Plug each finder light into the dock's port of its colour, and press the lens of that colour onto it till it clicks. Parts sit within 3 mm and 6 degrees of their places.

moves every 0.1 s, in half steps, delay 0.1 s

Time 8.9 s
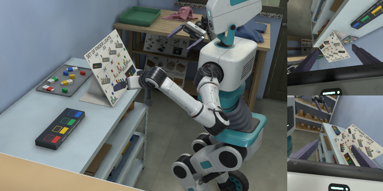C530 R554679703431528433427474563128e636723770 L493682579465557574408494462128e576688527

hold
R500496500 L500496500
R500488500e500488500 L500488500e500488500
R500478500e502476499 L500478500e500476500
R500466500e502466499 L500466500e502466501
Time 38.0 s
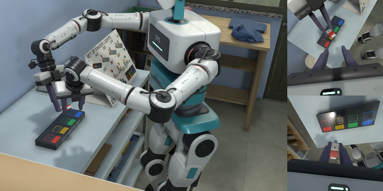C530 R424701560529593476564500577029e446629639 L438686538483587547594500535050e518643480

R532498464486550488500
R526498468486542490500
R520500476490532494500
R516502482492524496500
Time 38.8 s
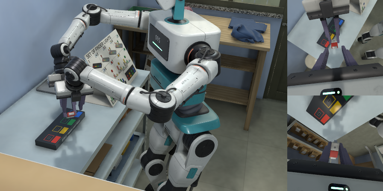C530 R433702549519585450594500535029e444627652 L438686538483587547594500535050e518643480

hold
hold
L498512506
L494524514
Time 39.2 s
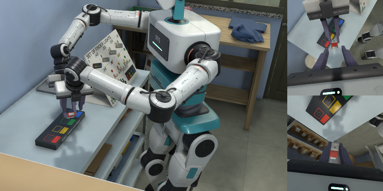C530 R433702549519584450594499535029e444627652 L438686538483587547594500535050e518643480

L492534520502500498500
L490540520
L492536518
L494528514
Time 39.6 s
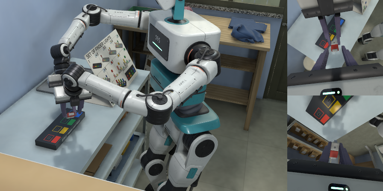C530 R433702549519585450594499535029e444627652 L436693542484587547594499535050e516646482

L496520510
L498514506
hold
hold
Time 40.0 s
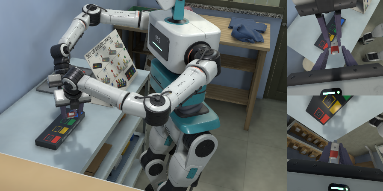C530 R433702549519585450594500535029e444627652 L435697544483586547594499535050e515648484

L500500500500498500468
hold
L500500500500500500500
hold
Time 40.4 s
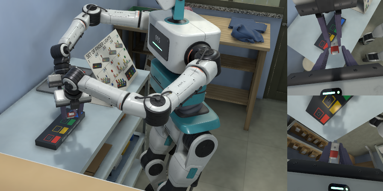C530 R433702549519585450594500535029e444627652 L435697544483586547594499535050e515649484

hold
hold
hold
R500500500500502502500
hold
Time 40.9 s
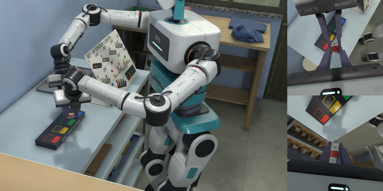C530 R433702549519585450594499535029e444627652 L435697544483586547594499535029e515649484

hold
R498500500500500500521
hold
hold
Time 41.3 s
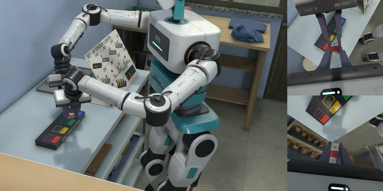C530 R433702549519585450594500535029e444627652 L435697544483586547594499535029e515649484

hold
hold
hold
hold
hold
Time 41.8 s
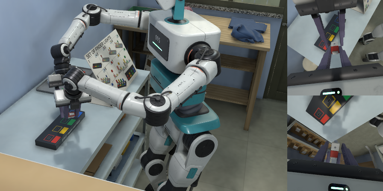C530 R433702549519585450594500535050e444627652 L435697544483586547594499535029e515649484

R498484508 L496504502498508500500
R492470520 L492506504494518498500
R480462538502504502500 L486508506488528498500
R469466556506508502500 L482510506484538498500
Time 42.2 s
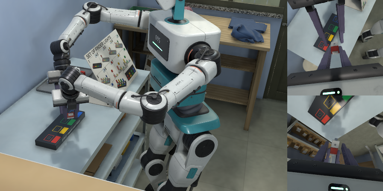C530 R432699551518585450594500535050e444626654 L434698545487587547596499529029e513648486

R453480577510514502500 L480514506482548498500
R439498595514520502500 L478518508478552500500
R433506603516524504500 L474518508476554504500
R435508605518524504500 L474518508476556506500
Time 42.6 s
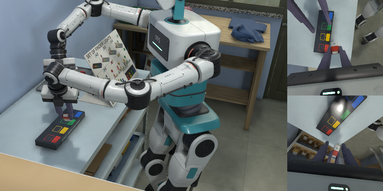C530 R421695570510589455598500522050e446620665 L429702547505594534599499490029e500644500

R439508605520524502500 L476518508478558508500
R443510607520526500500 L474518508480558510500
R447512609520528500500e514482532 L474516506480556514500
R449512611522528500500 L474518508480556516500
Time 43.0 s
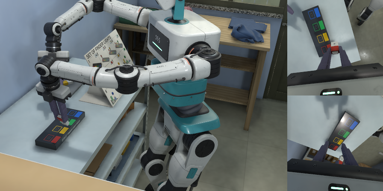C530 R407697594501594467600500503050e448618675 L424706548510598516586499449029e491640517

R453510609522528500500 L474518508482558516500
R459512611522530498500 L474518508486558518500
R465514614522530496500 L474518508488556520500
R471512614524530494500 L476518508490556520500
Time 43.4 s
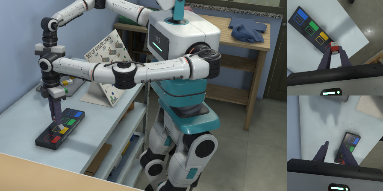C530 R399699616497598481599500483050e451615682 L419709550502600502560500420029e488640524

R477514614524532494500 L476518508492556520500
R483514614524534492500e504516518 L476518508494556522500
R493514614522534490500e502516516 L476518508496556522500
R501516614522534488500e504516516 L476518508500556522500
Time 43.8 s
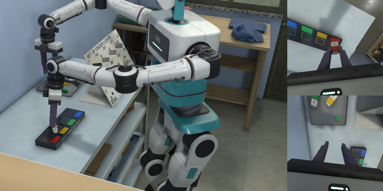C530 R393702644500600500590500457050e452617686 L413713552484599497516500401029e490641520

R509516612522534488500e502520516 L478516508502550520500
R517518610522534486500e502522514 L480514506502542518500
R527518608520534484500e504526518 L486512504502534514500
R535522604520534482500e506528518 L490508504502526510500
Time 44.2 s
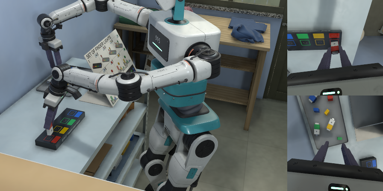C530 R396706668512598514576500435050e453621690 L408717553470595506480500402029e493645512

R543526601518534482500 L492508502502514506500
R545532593516532482500 L496510502502506502500
R533552560510520488500
R516568526504508494500
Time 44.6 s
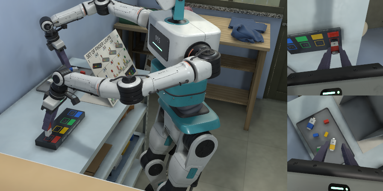C530 R404711687528594520559500419050e454627694 L407719554467594510470500405029e494647510

R506566508502502498500 L500500498500500500500
R500554500
R498536498
R500522500
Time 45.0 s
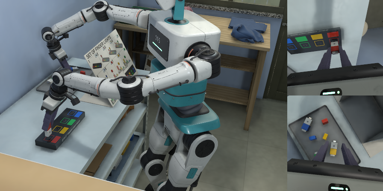C530 R406726691532592521556500417050e453634691 L407719553467594510470500405029e494647510

R500510500
hold
hold
L500506502500502502500
L500512502
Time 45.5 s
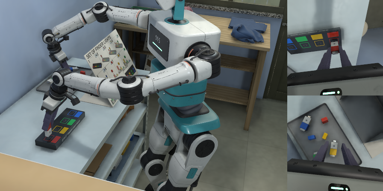C530 R406728691531593521556500417050e453635691 L407719553467594510470500405029e494647510

L502514500
L500512500
L500512500
L500516500
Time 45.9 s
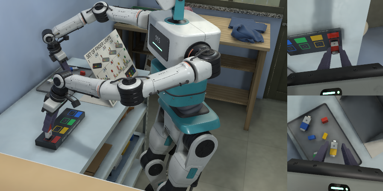C530 R406728691531593521556500417050e453635691 L407721554466594510469500405029e495648510

L500524500
L500530500
L500528500
L500518500
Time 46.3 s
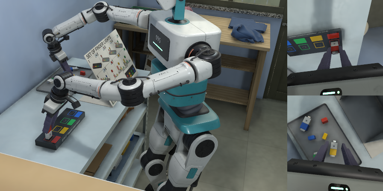C530 R406728691531593521556500417050e453635691 L407723554466594511469500405029e495649510

L500512500
L500506500
L500504500
hold
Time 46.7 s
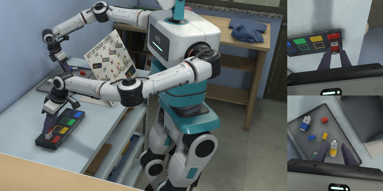C530 R406728691531593521556500417050e453635691 L407723554467594510469500405029e495649511

hold
L500504500500500500517
hold
hold
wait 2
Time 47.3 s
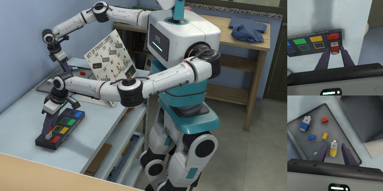C530 R406728691531593521556500417050e453635691 L407724554467594510469500405046e495649511

hold
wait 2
R500510500 L500490500
R500522502 L500478500
R500532502 L500466500
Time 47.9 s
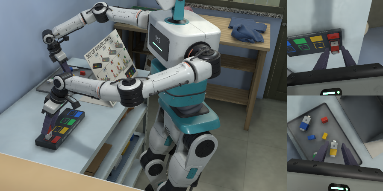C530 R406729691531593521556500417050e453636691 L407722554466594510469500405046e495649510

R500536502 L502462500
R500532502 L500466500
R500526500 L500474500
R498518500
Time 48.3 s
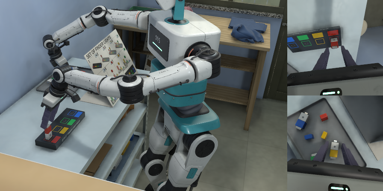C530 R406736692531593521556500417050e452640689 L407715554466594510469500405046e495645509

R500512502 L500496500
hold
R500502500
R500500500500500502468
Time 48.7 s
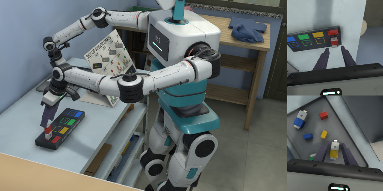C530 R406738692531593521556500417050e451642688 L407714554467594510469500405046e494644509

hold
hold
hold
hold
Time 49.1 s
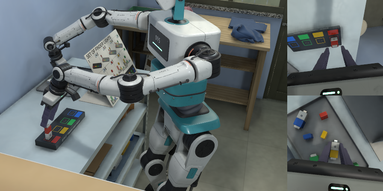C530 R406738692530593521556500417030e452641688 L407714554467594510469500405046e494644509

hold
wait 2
R500482500 L510490500502508502504
R500462500 L522480500502516502500
R500438500 L536468498502526504500
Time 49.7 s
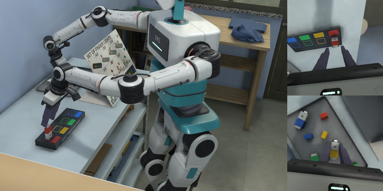C530 R406737692530593521556500417029e452640689 L408713554466593512467500406046e495644508

R502418500500502498500 L548462503504536506500
R502398500 L562452501504544506500
R498388496500498500500 L572446501506552506500
R478404472496488504500 L576442503508556506500
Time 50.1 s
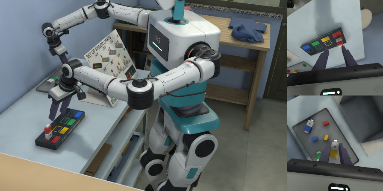C530 R406720692531593521556500417029e454631694 L418705554467592522444500417050e502642496

R461428443494478508500 L576444503508554506500
R451456421492468510500 L566450503508550504500
R451476407488464512500 L558456501506544502500
R459488397484462514500 L546466503506534500500
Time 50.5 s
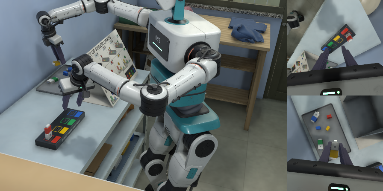C530 R398702678520596520571500429029e454624692 L436691554475588540414499449050e512640485

R473492392482462514500 L534474502506526500500
R485496390482462512500 L522484500504518500500
R497498388482462510500 L514490500502510500500
R509502386482464508500
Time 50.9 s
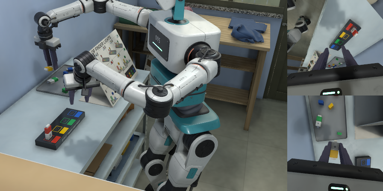C530 R393701655506599512588500452029e451622686 L442686555482587547407500464050e516640482

R519500386482464506500 L502498500
R527500388480466506500
R535500388480468504500
R545500391482468502500e494492480
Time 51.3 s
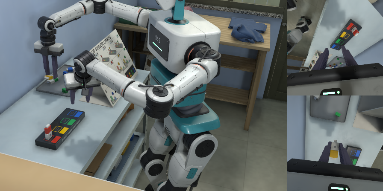C530 R396701633500600501597500475029e450622683 L443686555483586547406500465050e516640481

R551500393484468502500e492490474
R555500393484470502500e492500476 L500500500
R561500395484472500500e490506472
R565500399484474498500e490506470
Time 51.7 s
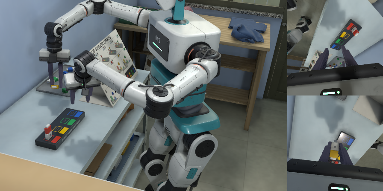C530 R409701606500599488600500501029e448621678 L443686555483587547406500465050e516640481

R567500399484474498500e490506466
R571500401484474498500e491504460
R573500405486476496500
R567500415488480496500
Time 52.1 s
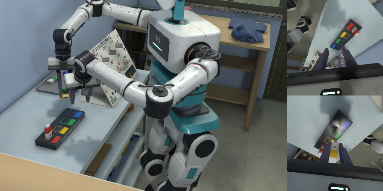C530 R424701584505597477598500521029e446622670 L443686555483587547406500465050e516640482

R559500429490482498500
R547500447492486498500
R535500460494490498500
R522504474496494498500
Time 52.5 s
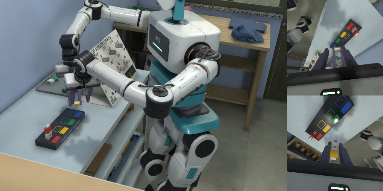C530 R436701569510595472595500533029e445624661 L443686555483587547406500465050e516640482

R512506486
hold
hold
hold
L498512506
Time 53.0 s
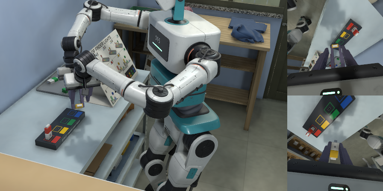C530 R438702567511595471594500534029e445625659 L443686555483587547406500465050e516640482

L496524514500502500500
L494534520
L492540522
R500500500 L492538518
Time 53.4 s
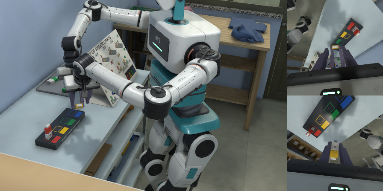C530 R438702567511595471594500534029e445625659 L442690557483587547406500466050e514642483

L494528514
L496520510
L496514508
hold
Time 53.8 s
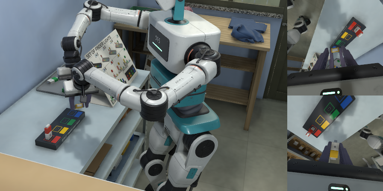C530 R438702567511595471594500534029e445625659 L440697561483587547406500466050e513645485

hold
L502500500500500500468
hold
L500500500
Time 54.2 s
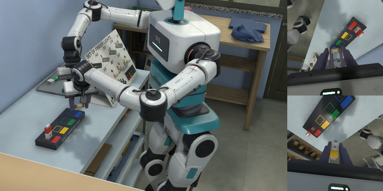C530 R438702567511595471594500534029e445625659 L440698561483587547406500466050e512646485

hold
hold
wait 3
R500500500500498500521
hold
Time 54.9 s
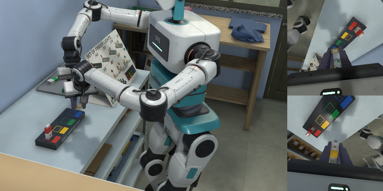C530 R438702567511595471594500534029e445625659 L440698561483587547406500466029e512646485

hold
hold
hold
hold
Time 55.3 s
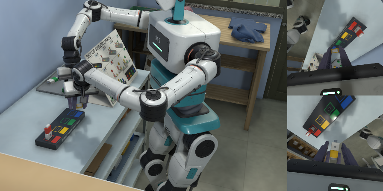C530 R438702567511595471594500535050e445625659 L440698561483587547406500466029e512646485

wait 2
R498484506
R494466512 L500500500500502500500
R486456526502496500500 L496502502498508498500
R473458542504488502500 L492506502494518498500
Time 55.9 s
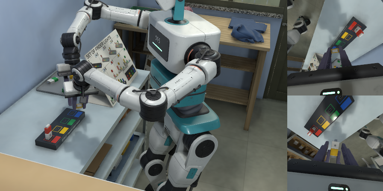C530 R437697569511595471593500536050e445623660 L440698561484587547406500467029e512646485

R455478565506474504500 L488508504490528498500
R443498583510464504494 L484512506486536498500
R437508591512460506500 L478514508480546498500
R437510593512458508500 L476516508478554500500
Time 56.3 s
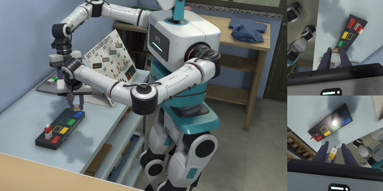C530 R427693584513597479584500554050e446622667 L437700562496591542400501490029e505645493

R439512595512458510500 L476518508476556504500
R441512593510458510500 L474518508476556506500
R445512591510456512500 L474518508478556508500
R445512593510456514500e510496534 L474518508480556510500
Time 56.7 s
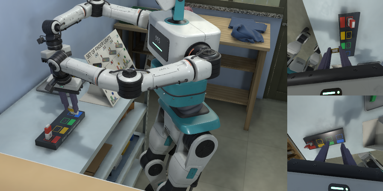C530 R414696604512599491562500578044e447624673 L432704564509596525405501533029e493641511

R447512593508456514500e512496538 L474518506480556514500
R449510593506454514500 L476516508480556516500
R453514593506454514500 L476516508482556516500
R455512593506454514500 L474518508486558518500
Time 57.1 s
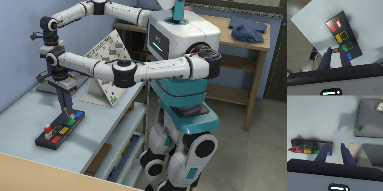C530 R402698625503600498532501595044e449624682 L426708566507600506428500569029e488639524

R459514591504454514500 L474518508488558520500
R461514591502454516500 L476518510490556520500
R463514592500454516500 L476518510492556520500
R467512592498452516500 L474518508494556522500
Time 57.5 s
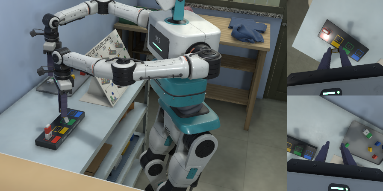C530 R393701646492600499498501600044e454626693 L421712568493600497464500593029e488639528

R469512590498452516500 L474518508496556522500
R471512590496452516500 L476516508498554522500
R475516590496452516500e543512551 L480516508502550520500
R479516590494452514500e543510545 L482514506502542518500
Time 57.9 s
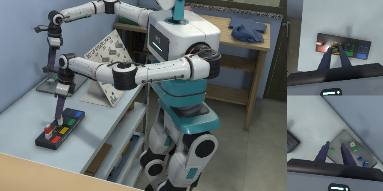C530 R388704663483598493466501594044e463630706 L416715569477597500500501600029e489640522

R483518588492452514500 L486510504502534514500
R485522588492452514500 L490510504502524510500
R489524586490452512500 L492508502502514506500
R491530580490454510500 L496508500502508502500
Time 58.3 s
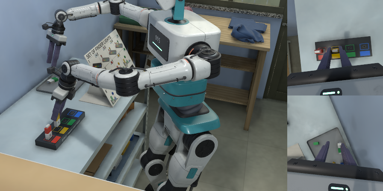C530 R384708683477595480435501576044e471633714 L413718570468594508527501596029e491643516

R495550554494468508500
R498568524498486504500
R498566506500496502500 L500500500
R500554502
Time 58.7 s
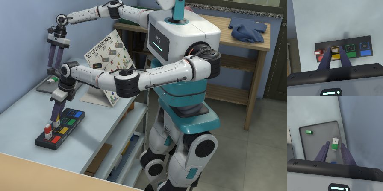C530 R383719695479593469419501559044e470638713 L412719570467594510531500595029e491644516

R500536500
R500522500
R500510498
hold
